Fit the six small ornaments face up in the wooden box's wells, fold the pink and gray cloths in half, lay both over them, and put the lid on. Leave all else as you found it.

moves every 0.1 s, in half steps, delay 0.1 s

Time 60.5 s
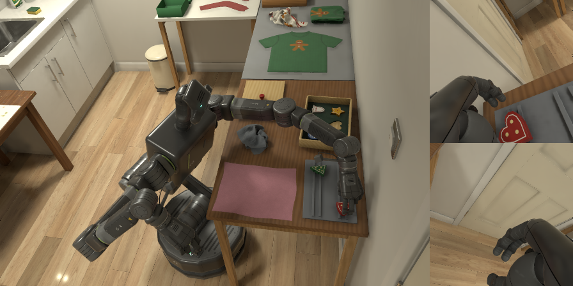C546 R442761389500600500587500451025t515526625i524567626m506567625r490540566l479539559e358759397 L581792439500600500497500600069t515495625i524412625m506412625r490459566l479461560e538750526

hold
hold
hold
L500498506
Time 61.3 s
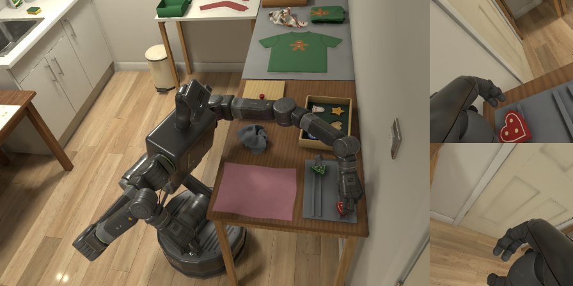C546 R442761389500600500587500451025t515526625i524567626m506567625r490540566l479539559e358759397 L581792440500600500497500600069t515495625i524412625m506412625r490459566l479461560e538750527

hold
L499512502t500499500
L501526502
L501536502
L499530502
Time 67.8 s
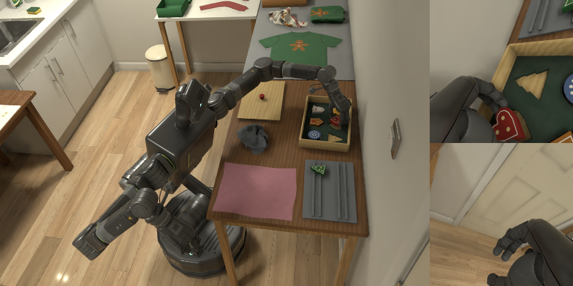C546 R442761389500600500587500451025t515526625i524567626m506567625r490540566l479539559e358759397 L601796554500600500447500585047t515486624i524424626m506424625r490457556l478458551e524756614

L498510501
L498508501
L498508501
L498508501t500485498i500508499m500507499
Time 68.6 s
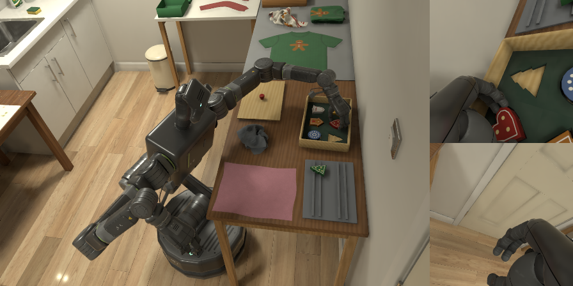C546 R442761389500600500587500451025t515526625i524567626m506567625r490540566l479539559e358759397 L601801554500600500446500584047t515486624i525424626m506424626r490457556l478458551e524757614

Lt500496500i500502500m500502500
Lt500501500i500499500m500499500
Lt500501500i500498500
Lt500501500i500498500m500498500
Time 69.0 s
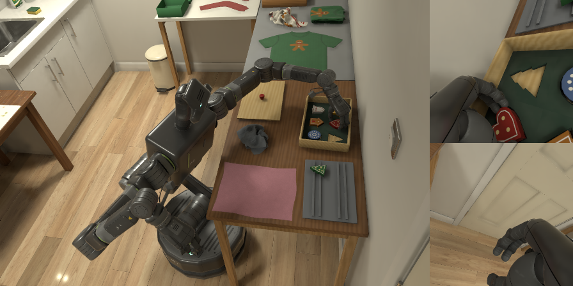C546 R442761389500600500587500451025t515526625i524567626m506567625r490540566l479539559e358759397 L601801554500600500446500584049t514487625i525423626m506423626r490457556l478458551e524757614

Lt500502500i500498500m500498500
Lt500505500i500493500m500493500r500501501l500501501
Lr500503503
Lt501502500i499495500r500502506l501502505
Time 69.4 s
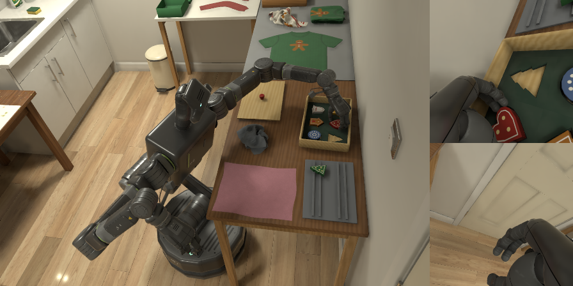C546 R442761389500600500587500451025t515526625i524567626m506567625r490540566l479539559e358759397 L601800554500600500446500584055t514490625i525420626m506420626r490458556l478458551e524757614

Ll501501503
L498494501l501501506
L498476501r500500502
L497454497r500500502l500501504e502484499
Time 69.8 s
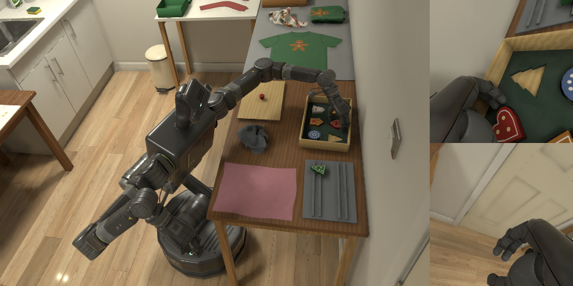C546 R442761389500600500587500451025t515526625i524567626m506567625r490540566l479539559e358759397 L601800554500600500446500584062t515492625i524415626m506415626r490460562l479460555e524757614

L491434484500508500500r500500502l500500502
L482430468500518500500r500500502l500500501
L467452439500532500500r500500502
L456480415500544500500
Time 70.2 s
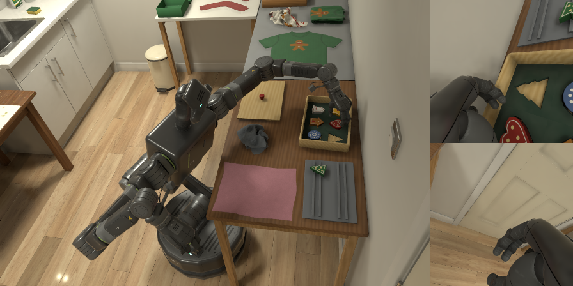C546 R442761390500600500587500451025t515526625i524567626m506567625r490540566l479539559e358759397 L600790551500600500451500587062t515492625i524415626m506415626r490460564l478461559e526754612

L449496400500552500500
L449498400500554500500e530486455
L449498400500552500500e534484446
L447498401500552500500i500501500e531486445
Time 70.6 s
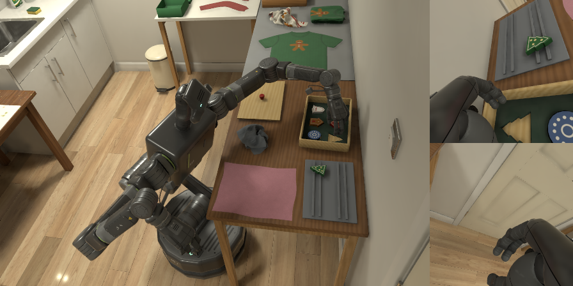C546 R442761389500600500587500451025t515526625i524567626m506567625r490540566l479539559e358759397 L591787532500600500483500599062t515492625i524415626m506415626r490460566l478461559e531752605

L447498401498552501500e535490435
L450498402498552501500e536494426
L449496400500552500500e534492419
L448500403500552500500e532490411
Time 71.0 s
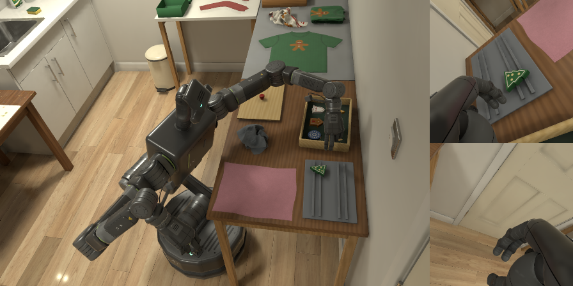C546 R442761389500600500587500451025t515526625i524567626m506567625r490540566l479539559e358759397 L581787512500600500519500598061t515492625i524416626m506415626r490460566l478461559e538749592

L451500406500552500500
L456506417500548500500
L471520444500532500500
L486530473
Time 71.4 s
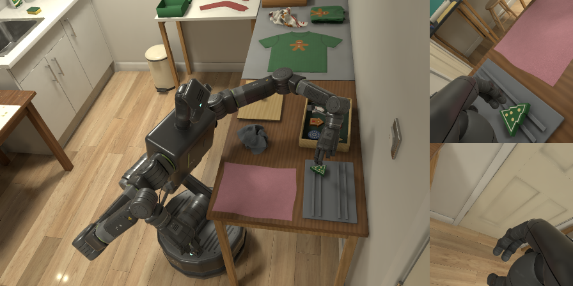C546 R442761389500600500587500451025t515526625i524567626m506567625r490540566l479539559e358759397 L570788491501600500555499583061t515492625i524416626m506415626r490460566l478461559e544749572

L494522493
L496508501
hold
hold
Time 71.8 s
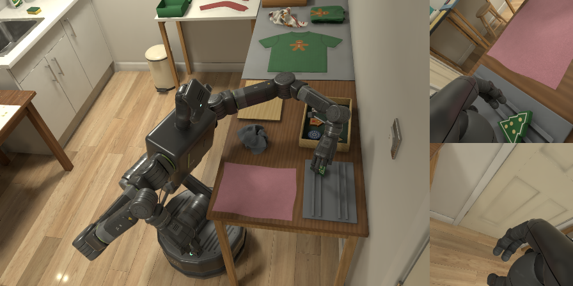C546 R442761389500600500587500451025t515526625i524567626m506567625r490540566l479539559e358759397 L569792489501600500557500582061t515492625i524416626m506415626r490460566l478461559e544750571

hold
L501498502
L501500502t500498500i500501500m500502500
L501512502t500497500m500502499
L501526502499500502500t500492500i500503500m500504499r500500498l501500498
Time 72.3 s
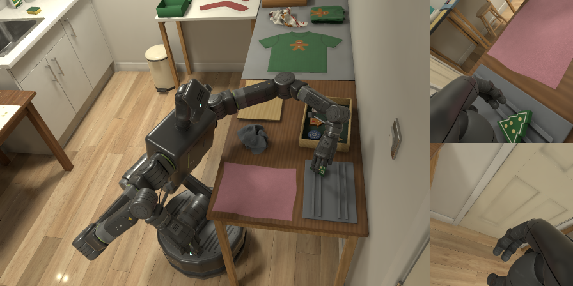C546 R442761389500600500587500451025t515526625i524567626m506567625r490540566l479539559e358759397 L569793489501600500557500582060t515491625i524416626m506416626r490460566l478461559e544751571

L501534504t500499500i500499500m500501500r500500501l501500500
L501532504t500494500i500503500m500503500r500500499l500500499
L499520502t500503500i500500499m500499500r500500501l500500501e502504499
hold
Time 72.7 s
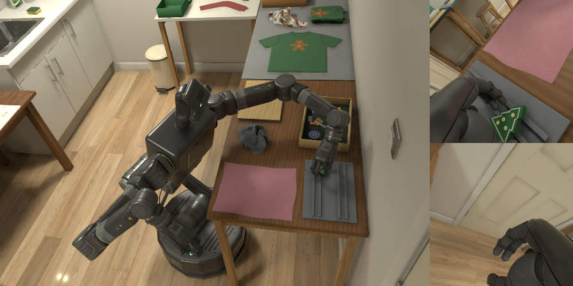C546 R442761389500600500587500451025t515526625i524567626m506567625r490540566l479539559e358759397 L569800489499600500557501582052t515485625i524419626m506419625r490460565l479461559e544754571

Li500499500
hold
hold
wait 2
L501500504
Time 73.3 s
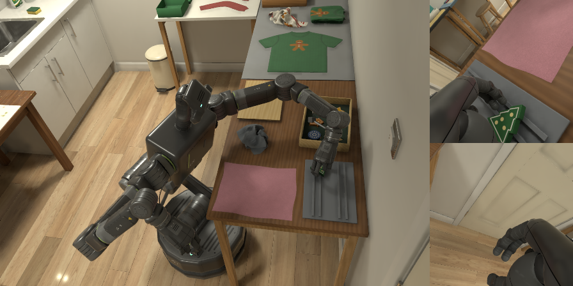C546 R442761389500600500587500451025t515526625i524567626m506567625r490540566l479539559e358759397 L569800489499600500557501582057t515489625i524417626m506417625r490460566l479461559e544753571

hold
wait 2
Lt500497500i500502500m500503500
Lt500495500i500505500m500505500
Lm500505500
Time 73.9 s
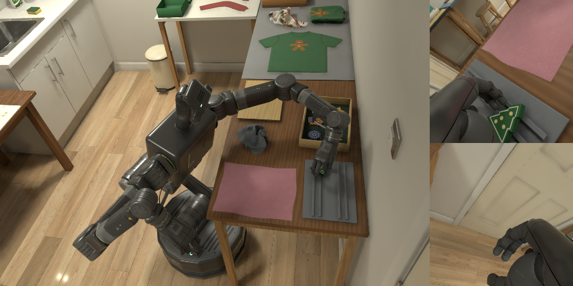C546 R442761389500600500587500451025t515526625i524567626m506567625r490540566l479539559e358759397 L570800490499600500557501582056t515489625i524418626m506418625r490460566l479461559e544754572

Lt500496500i500505500m500505500
Lt500496500i500506500m500505500
Lt500496500i500506500m500505500
Lt500496500i500506500m500505500
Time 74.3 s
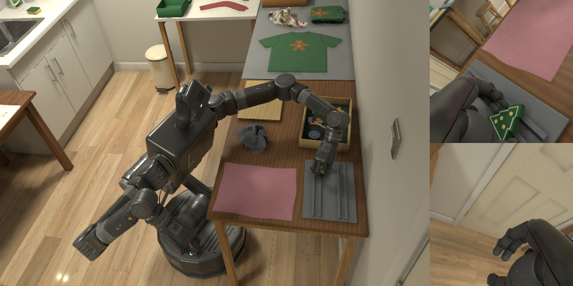C546 R442761389500600500587500451025t515526625i524567626m506567625r490540566l479539559e358759397 L570800490499600500557501582044t515483625i524424626m506425625r490460566l479461559e544754572

Lt500495500i500506500m500505500
Lt500495500i500506500m500505500
Lt499500500i500506500m500500499
Lt500495499i500502499m500502499
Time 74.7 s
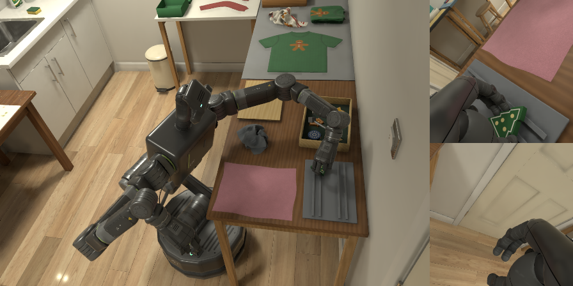C546 R442761389500600500587500451025t515526625i524567626m506567625r490540566l479539559e358759397 L570800490499600500557501582034t515480625i524432626m506430626r490460566l479461559e544754572

Lt501489498i499504499m500504499r500499498l500500498
Lt502483496i499506498m500506498r500500497
Lm500507498r500500497l501500497
L498494501t501485497i499509498m500508498r500500497
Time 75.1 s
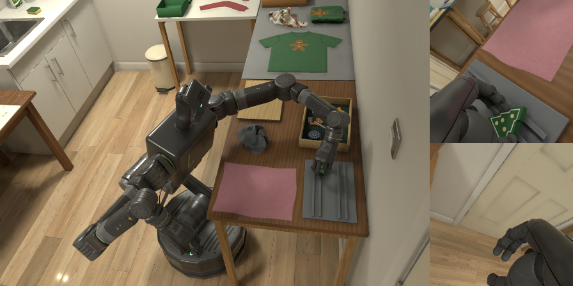C546 R442761389500600500587500451025t515526625i524567626m506567625r490540566l479539559e358759397 L570800490499600500557501582032t516478624i524432626m506430625r490460564l479461558e544754572

L499476502r500500497l501499498
L499452502500498500500r500500497l500500498
L503440510500488500500
L507440517500476500500r500499497l500500498
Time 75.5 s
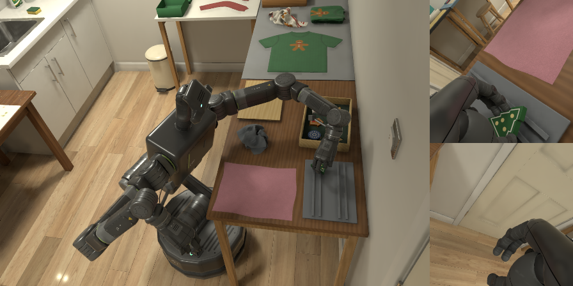C546 R442761389500600500587500451025t515526625i524567626m506567625r490540566l479539559e358759397 L570794490499600500556501583032t516478624i524433626m507431625r490460560l479460555e544751572

L511458524500460500500e486476544
L512478526500446500500r500499498l500499498e483480555
L513494530500438500500e481490562
L515498529500438500500r500499498l500499498e478492561
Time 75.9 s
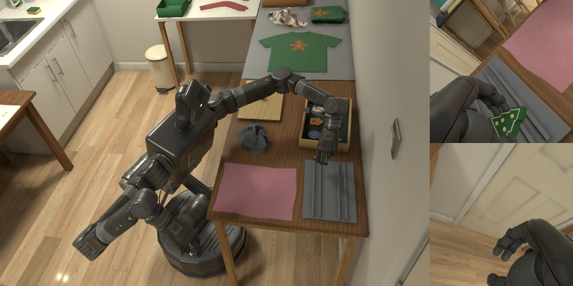C546 R442761389500600500587500451025t515526625i524567626m506567625r490540566l479539559e358759397 L572787493500600500534500594032t515478624i524433626m507431625r490459558l479460553e542747579

L515498531499438498500
L515496531499438498500
L514496531500436500500r499498499l500499500
L515496531500436500500
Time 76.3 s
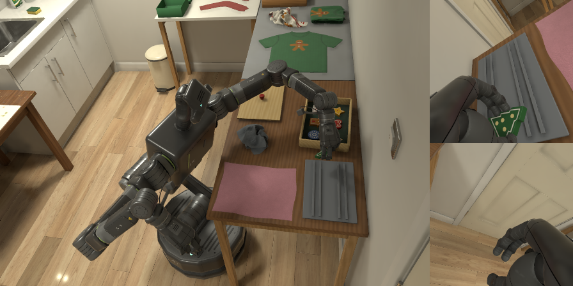C546 R442761389500600500587500451025t515526625i524567626m506567625r490540566l479539559e358759397 L575787499500600500492500600032t515478624i524433626m507431625r490458556l478459551e538746591

L515498531500438500500
L515498531500438500500e484488524
L515498531498436501500e487488519
L515496529500436500500e489488514
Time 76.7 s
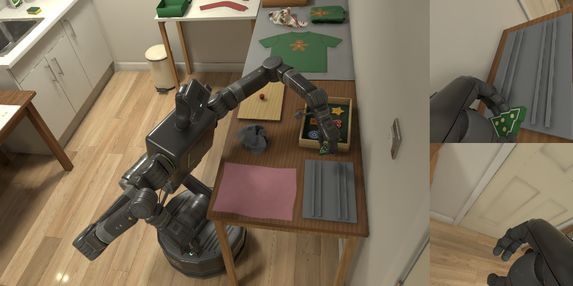C546 R442761389500600500587500451025t515526625i524567626m506567625r490540566l479539559e358759397 L578787505500600500450500587032t515478624i524433626m507431625r490457556l478458551e534745597

L515498531500438500500e492488509
L515498531500438500500
L515498531500436500500
L513498530500436500500
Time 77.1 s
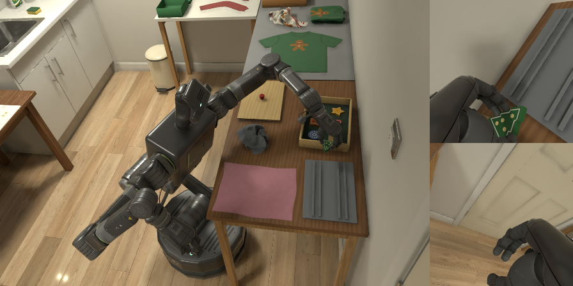C546 R442761389500600500587500451025t515526625i524567626m506567625r490540566l479539559e358759397 L582787512500600500415500553032t515478624i524433626m507431625r490457556l478458551e533742599

L515498529500438500500
L515498529500438500500e506484479
L515498531500436500500e507480475
L515496531500436500500e508478471
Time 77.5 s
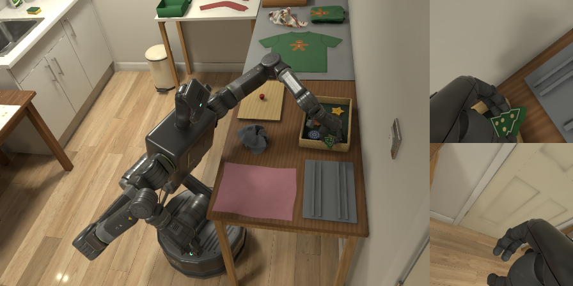C546 R442761389500600500587500451025t515526625i524567626m506567625r490540566l479539559e358759397 L585787517500600500402500518032t515478624i524433626m507431625r490457556l478458551e533740597

L515496531500438500500
L515498531500438500500
L515498531500438500500
L515498529500438500500
